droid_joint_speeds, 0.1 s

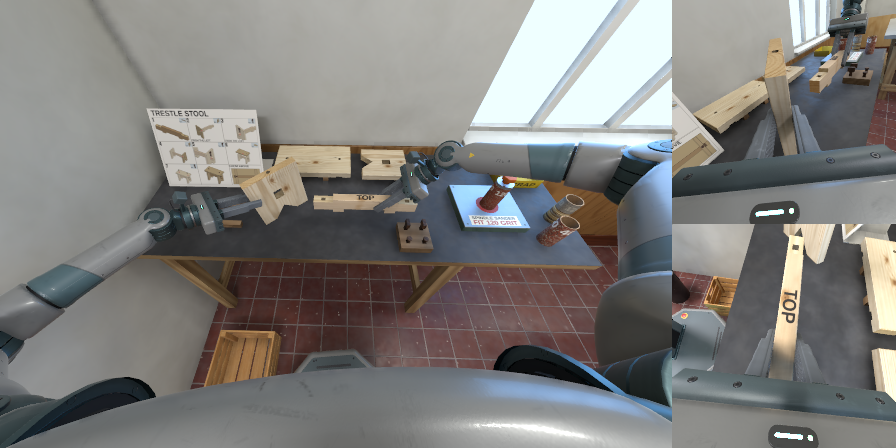R joints 82 50 -107 95 -60 41 -61, 619 -181 123, 6 64 -76, 99 -10 -1, 30. L joints 27 58 -46 101 131 -26 102, 630 220 162, 51 -82 -25, -85 -52 -2, 26. Torso joints 836. Base. Head -4 54. Camera 129 -4 701, 58 -4 -81, -7 -100 0

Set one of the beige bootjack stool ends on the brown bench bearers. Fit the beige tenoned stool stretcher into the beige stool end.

[0.00, -0.01, 0.00, -0.01, 0.01, 0.00, -0.01, 1.00, 0.80, 0.30, -1.49, 0.53, -0.26, 1.53, 0.63, 0.88, 0.000, 0.000, 0.000, 0.00, 0.00, 0.00]
